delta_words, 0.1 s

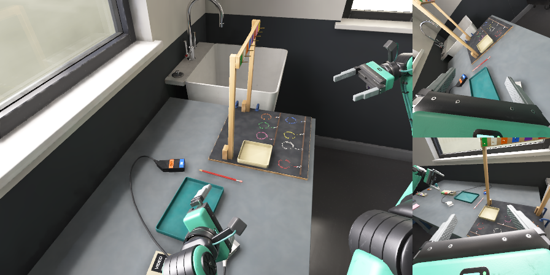R 451 468 801, -95 28 -15, -18 -5 98, 110. L 10 556 391, 26 42 87, 46 74 -49, 110. Camera 1549, -2 64 77, 100 4 0

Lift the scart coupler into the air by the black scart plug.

R right 0 tipaway 0 L left 7 down 9 away 23 cw 7 tipleft 19
